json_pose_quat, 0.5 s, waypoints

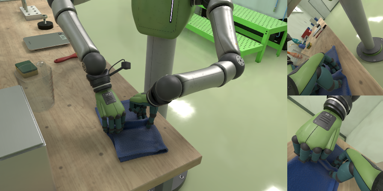R 633 56 920, -4 7 -100, 63 77 3, 11, tips 15 26 125, 22 52 126, 4 51 126, -13 47 122, -28 50 110. L 555 116 919, 7 -9 -99, 63 78 -3, 26, tips 14 -13 124, 23 -56 125, 7 -52 125, -10 -40 66, -21 -39 59. Camera 1219 337 1511, -77 -26 -58, -36 93 5
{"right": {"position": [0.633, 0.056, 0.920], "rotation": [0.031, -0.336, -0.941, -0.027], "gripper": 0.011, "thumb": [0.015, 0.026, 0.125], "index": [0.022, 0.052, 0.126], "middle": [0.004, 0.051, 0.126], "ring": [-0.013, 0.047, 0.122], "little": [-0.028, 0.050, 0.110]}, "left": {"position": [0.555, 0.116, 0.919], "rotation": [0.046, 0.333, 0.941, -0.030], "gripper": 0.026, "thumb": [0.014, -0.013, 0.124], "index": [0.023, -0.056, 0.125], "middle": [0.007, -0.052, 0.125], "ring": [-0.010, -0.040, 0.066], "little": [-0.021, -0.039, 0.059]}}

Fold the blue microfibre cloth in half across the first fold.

{"right": {"position": [0.632, 0.054, 0.913], "rotation": [0.033, -0.337, -0.941, -0.025], "gripper": 0.000, "thumb": [0.017, 0.056, 0.116], "index": [0.020, 0.036, 0.120], "middle": [0.005, 0.045, 0.123], "little": [-0.028, 0.049, 0.110]}, "left": {"position": [0.555, 0.117, 0.911], "rotation": [0.042, 0.332, 0.942, -0.029], "gripper": 0.019, "thumb": [0.015, -0.014, 0.124], "index": [0.024, -0.048, 0.125], "middle": [0.007, -0.047, 0.125], "little": [-0.021, -0.040, 0.059]}}
